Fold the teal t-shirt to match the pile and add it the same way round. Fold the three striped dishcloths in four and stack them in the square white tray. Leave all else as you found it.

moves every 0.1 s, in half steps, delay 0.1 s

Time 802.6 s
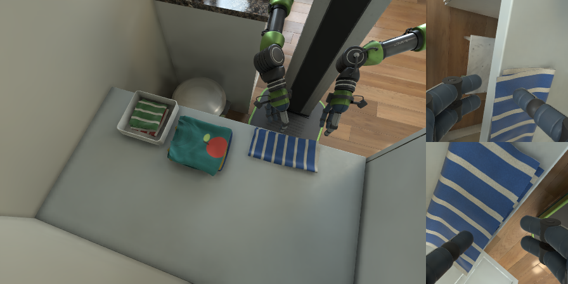C568 R551692343512593466466536587048t500466646i512532647m488532647e559628460 L595693338488587453479451415032t500525646i512476647m488476647e685625396

R533498476510474507500 L517482509506500498500
R533498474510474507500 L515482509506498500500
R534498472510474507500 L515480509506498500500
R534498470510474507500 L515482509506498500500
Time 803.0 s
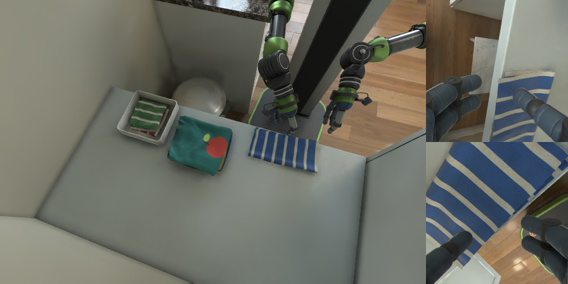C568 R556692339513596473453530583049t500466646i512533647m488532647e556629454 L598690340489589456479454414032t500525646i512476647m488476647e688623396

R532498470510474507500 L517482509506498498500
R532498472510476507500 L517482509506498498500
R532498470510474507500 L515480509508500498500
R534498470510474507500 L515480509
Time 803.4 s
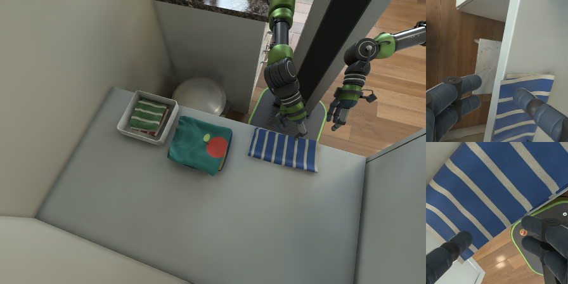C568 R561692335512597481441523577049t500466646i512533647m488533647e554630445 L600688341490590459479457412032t500525646i512476647m488476647e691622397

R534498470510474507500 L515482509506500498500
R534498470510474507500 L515482509506498500500
R534498470510476507500 L515482509506498500500
R534498470510476507500 L517482509508498498500
